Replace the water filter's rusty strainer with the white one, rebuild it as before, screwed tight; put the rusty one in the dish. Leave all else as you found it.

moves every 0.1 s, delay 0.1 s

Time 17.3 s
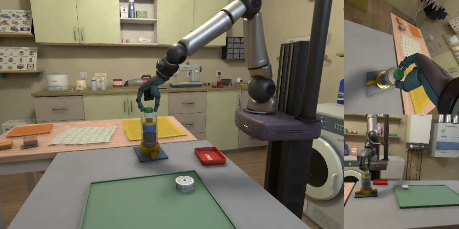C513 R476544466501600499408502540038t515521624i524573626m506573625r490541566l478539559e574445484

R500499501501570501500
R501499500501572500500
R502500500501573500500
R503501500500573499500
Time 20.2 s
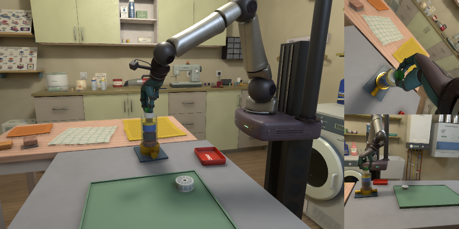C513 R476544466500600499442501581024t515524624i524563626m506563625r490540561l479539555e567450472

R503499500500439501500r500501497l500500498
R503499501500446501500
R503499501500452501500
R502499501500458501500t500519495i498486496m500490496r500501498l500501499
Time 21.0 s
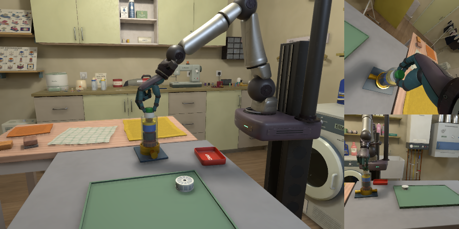C513 R476544466501600500402501478024t515526624i524565626m506565625r490542557l479541552e573444496

R502499502499460500500e478517560
R502499501499452500500
R502499501499442500500
R501498502499434500500
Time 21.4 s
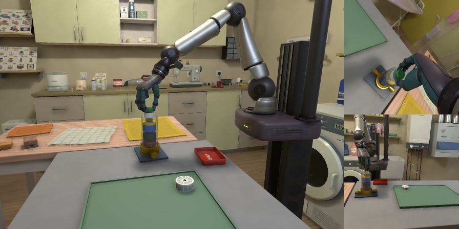C513 R476544466500600501422501437024t514526624i524564626m506565625r490543556l478542551e567449514

R501498502498430500500
R501498503498428500500
R501499503499428500500t503517495i498489496m500491497
R501499502499428500500t504519495i498488496
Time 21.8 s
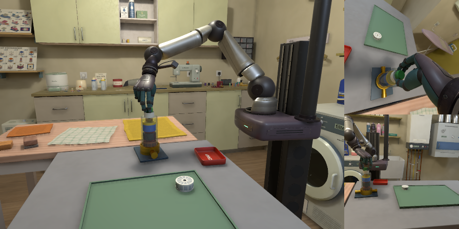C513 R476544466500600500487500401024t513525624i524563626m506565625r490543556l478542551e550465532

R501499502500428500500t503520495
R501499502500428499500m500490496
R501499502501428499500
R501499501501435499500
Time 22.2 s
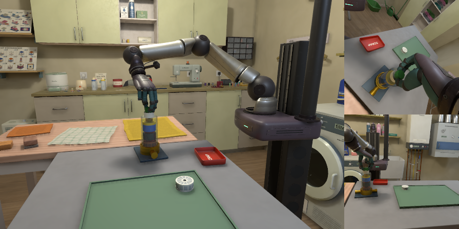C513 R476544466499600499564500423024t515525624i524564626m506565625r490543556l478542551e532481528

R501499501501445499500
R501499501501462499500
hold
Rt502519495
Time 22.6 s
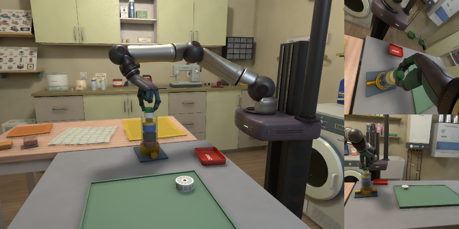C513 R476544466500600500597500477024t515525624i524564626m507564625r490543556l478542551e523488515

Rt502514497i498490497m499493498
hold
hold
R501499501500501500500t501509498i499494498m500496498
R501499501500505500500t500502500i500498500m500499500
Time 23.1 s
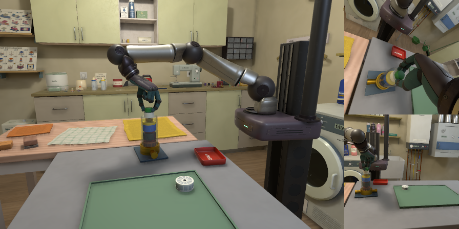C513 R476544466500600500599500484025t515525624i524564626m506565626r490543556l478542551e522489513

R501499501499515500500t500499500i500502500m500502500
R501499501499528501500t500496500i500504500m500503500
R501499501500545501500t501494499i500509499m500507499r500500501l500500501
R501499501500558500500i500509499m500508499r500499502l501498503
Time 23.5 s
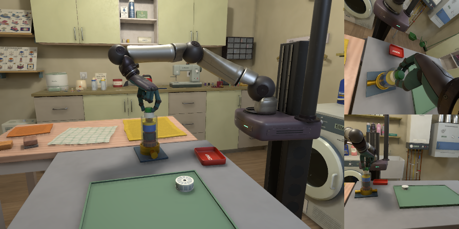C513 R476544466500600500596500471029t514523625i524566626m506567626r490543556l478542551e524488516

R501499501499567500500t500499500i500505500m500505500r500498506l501498505
R501499501499571500500r500499504l500499503
R501499501499573500500t500502500i500499500l500500502
R501499500499573500500r500500502l500500502
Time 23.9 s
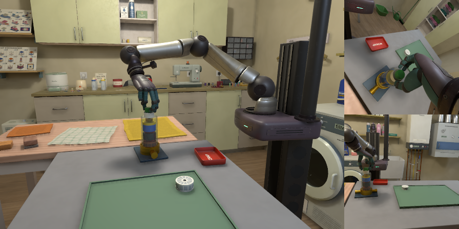C513 R476544466500600501556501417040t515519624i524574626m506574625r490541561l478540555e534479528

R501499500499574500500t500501500
R501500501499574500500r500500502
R501500501499573501500r500500502l500500502
R501501501499571501500r500500502
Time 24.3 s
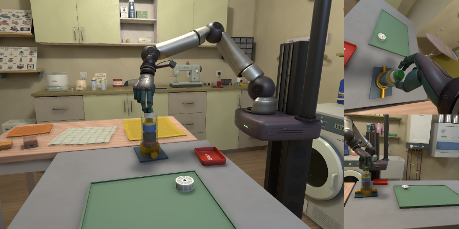C513 R476544466501600501477501403038t515520624i524573625m506574625r490541563l478540557e553462530

R501499501499563501500r500500502
R501498501500553502500l501500501
R501497501500545502500r500499501
R501497501500540502500r500499501e522486447
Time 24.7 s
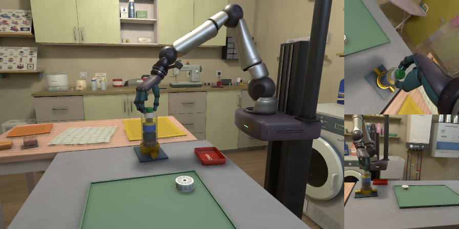C513 R476545466502600500418501443038t515521624i524573625m506574625r490541565l478540559e567448511

R501497500500538501500
R501497500500538501500
R501497500500538501500
R501497501500540501500e506500466
